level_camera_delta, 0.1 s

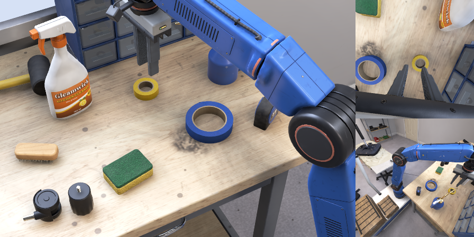R -72 946 1026, 0 100 -1, -60 1 80, 34. Camera 1056, 0 74 67, 100 0 0

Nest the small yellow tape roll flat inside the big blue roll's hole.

R484534530501499501500
